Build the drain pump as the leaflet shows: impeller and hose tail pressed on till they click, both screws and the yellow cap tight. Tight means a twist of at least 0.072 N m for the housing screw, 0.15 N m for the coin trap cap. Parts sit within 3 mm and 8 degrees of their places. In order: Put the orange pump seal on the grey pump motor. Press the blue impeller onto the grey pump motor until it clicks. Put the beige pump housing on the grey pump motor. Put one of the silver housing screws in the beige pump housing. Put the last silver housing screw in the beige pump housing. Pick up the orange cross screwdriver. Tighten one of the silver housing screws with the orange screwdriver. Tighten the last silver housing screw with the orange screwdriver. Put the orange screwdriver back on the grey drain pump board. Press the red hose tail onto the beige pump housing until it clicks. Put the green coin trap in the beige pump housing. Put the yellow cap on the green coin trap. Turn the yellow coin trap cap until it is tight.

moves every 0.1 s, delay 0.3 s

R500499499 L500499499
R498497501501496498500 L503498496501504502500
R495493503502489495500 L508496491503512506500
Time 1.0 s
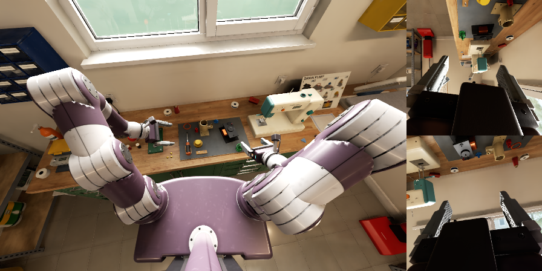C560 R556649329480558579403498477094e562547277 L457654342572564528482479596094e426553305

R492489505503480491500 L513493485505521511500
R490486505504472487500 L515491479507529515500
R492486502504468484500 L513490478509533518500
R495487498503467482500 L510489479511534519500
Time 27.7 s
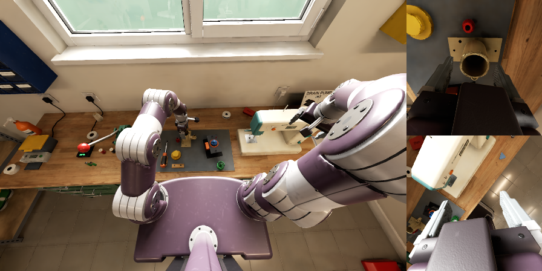C560 R598617326520595523576500434094e546532265 L465702373500600499515501599078e460589332

hold
hold
hold
hold
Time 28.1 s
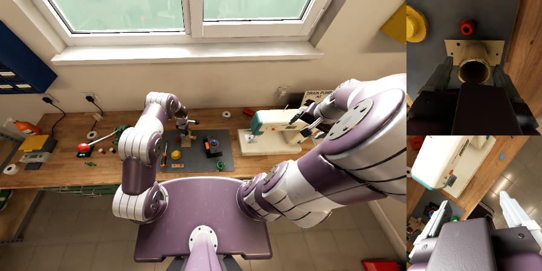C560 R598617326520595523576500434094e546532265 L465705373500600500515500599078e460591333

hold
L500499498
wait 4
L500499500500500500462
hold
hold
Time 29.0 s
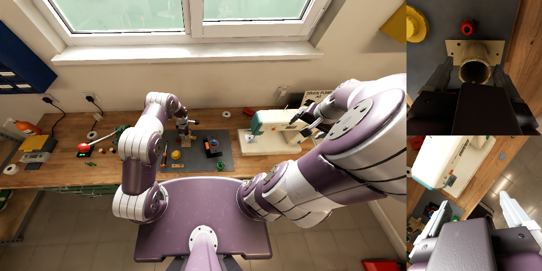C560 R598617326520595523576500434094e546532265 L466705372500600500515500599078e460590332

hold
L500497499
L501486498500504500500
L502474498500510500500
L505469498500519500500
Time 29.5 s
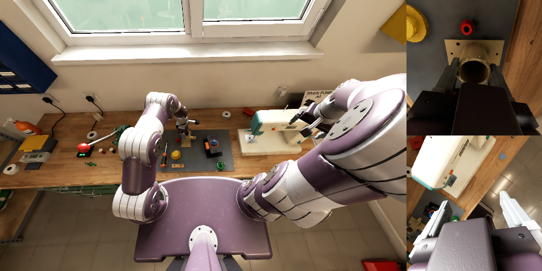C560 R598617326520595523576500434094e546532265 L466705373500600500515500599057e460590332

L508471496500528500500
L510474495500532500500
L512475495500533500500
L514477494499533500500
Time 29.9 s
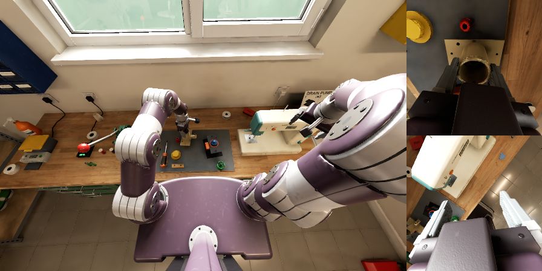C560 R598617326520595523576500434094e546532265 L467695372500600500534500594057e461581329

L516479494499534500500
L516483493500534500500
L517486493500533499500
L517488493500532499500
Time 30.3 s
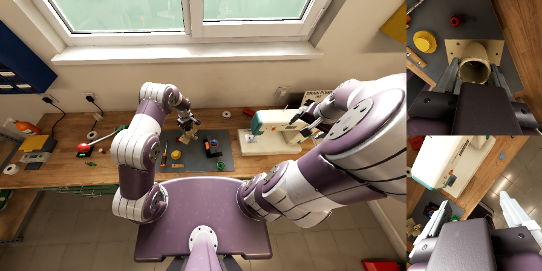C560 R598617326520595523576500434094e546532265 L473685370499600500574500567057e464574325

L519489492500533500500
L520490492500533500500
L521491491500533500500
L521492491500533500500
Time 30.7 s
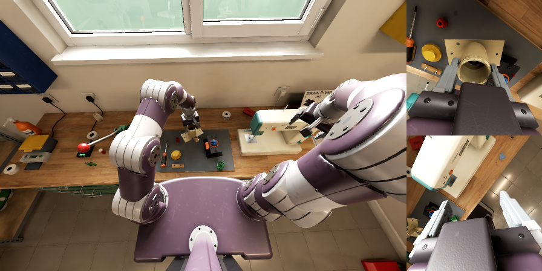C560 R598617326520595523576500434094e546532265 L480680368500600500597500525057e468571322

L522493491500533500500
L523495491500533500500
L522497491500533500500
L521498491500533500500
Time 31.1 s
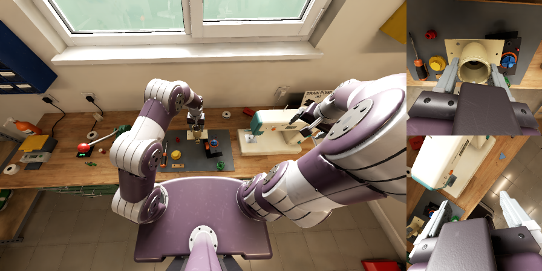C560 R598617326520595523576500434094e546532265 L489677365499600500597501477057e473569319

L520499492500533499500
L520500492500533499500
L520501491500532500500
L521502491500533500500
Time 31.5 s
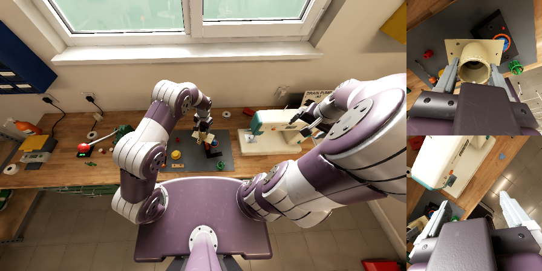C560 R598617326520595523576500434094e546532265 L499676361499600500575501434057e478569317

L521503491500533499500
L521504491500532499500
L518504492500528500500
L511502494500518500500
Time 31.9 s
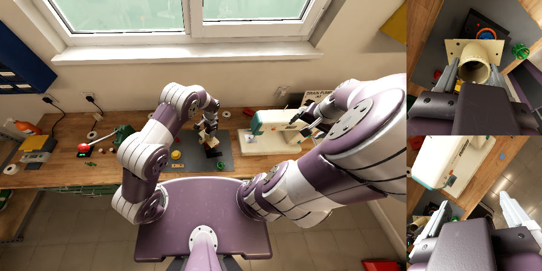C560 R598617326520595523576500434094e545532265 L508677359499600500536500407057e483571316

hold
hold
hold
L499499499
